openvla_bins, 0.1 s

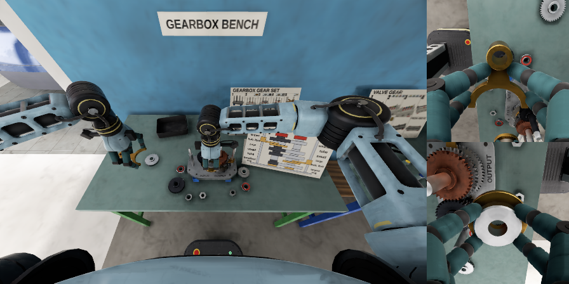R -8 77 564, 0 61 79, 0 79 -61, 31, tips 20 -24 130, 19 24 131, -19 24 131, -19 -24 131. L -270 47 483, 0 62 79, 0 -79 62, 15, tips 19 16 129, 19 -15 128, -19 -37 131, -19 38 131. Base. Head 0 52. Camera 729, 0 -62 -78

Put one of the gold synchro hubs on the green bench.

131 144 137 128 128 128 38 128 128 128 128 128 128 128 128 128 128 128 128 128 128 128 128 128 128 0 128 128 128 128 128 128 128 128 128 128 128 128 128 128 128 128 128
